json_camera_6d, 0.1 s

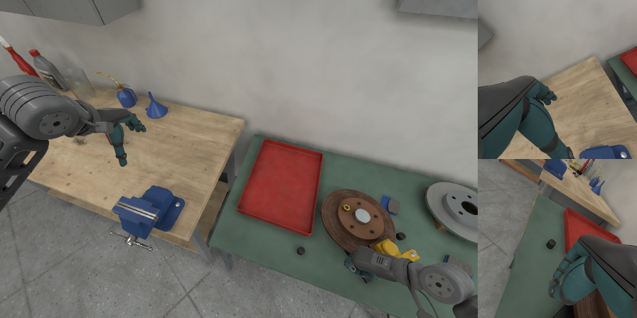R 359 346 611, 0 61 79, -79 -49 37, 3, tips 15 34 124, 16 60 125, 7 44 63, -10 42 56. L -280 -40 511, 0 61 79, -7 79 -61, 96, tips 15 12 123, 21 -106 124, 4 -106 125, -13 -107 122. Base. Camera 778, 0 -61 -79
{"right": {"position": [0.359, 0.346, 0.611], "rotation": [-0.612, 0.627, -0.482, -0.791, -0.487, 0.371], "gripper": 0.003, "thumb": [0.015, 0.034, 0.124], "index": [0.016, 0.060, 0.125], "middle": [0.007, 0.044, 0.063], "ring": [-0.010, 0.042, 0.056]}, "left": {"position": [-0.280, -0.040, 0.511], "rotation": [0.998, 0.054, -0.042, -0.069, 0.791, -0.608], "gripper": 0.096, "thumb": [0.015, 0.012, 0.123], "index": [0.021, -0.106, 0.124], "middle": [0.004, -0.106, 0.125], "ring": [-0.013, -0.107, 0.122]}, "base": [0.000, 0.000, 0.000]}

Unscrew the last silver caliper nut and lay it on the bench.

{"right": {"position": [0.359, 0.374, 0.646], "rotation": [-0.734, 0.538, -0.414, -0.679, -0.583, 0.446], "gripper": 0.000, "thumb": [0.017, 0.050, 0.118], "index": [0.018, 0.045, 0.119], "middle": [0.007, 0.044, 0.063], "ring": [-0.010, 0.041, 0.057]}, "left": {"position": [-0.280, -0.040, 0.511], "rotation": [0.998, 0.055, -0.042, -0.069, 0.791, -0.608], "gripper": 0.096, "thumb": [0.015, 0.012, 0.123], "index": [0.021, -0.106, 0.124], "middle": [0.004, -0.106, 0.125], "ring": [-0.013, -0.107, 0.122]}, "base": [0.000, 0.000, 0.000]}
